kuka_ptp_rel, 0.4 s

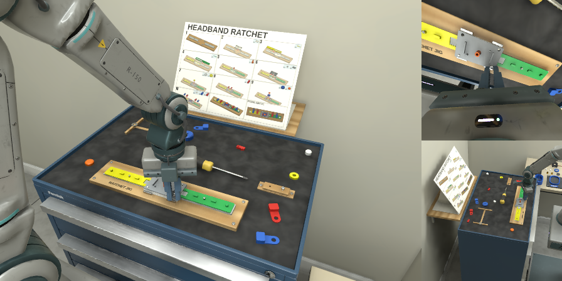R joints 16 7 3 135 -1 38 -41, 381 -74 37, 0 0 -100, 47 -88 0, 8. Torso joints 550. Base. Camera -39 -368 538, 74 35 -57, 43 -90 0

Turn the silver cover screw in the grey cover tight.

PTP_REL {A1 -4.18, A2 -0.06, A3 -3.62, A4 0.09, A5 0.53, A6 0.11, A7 38.79}
GRIP(0.0)
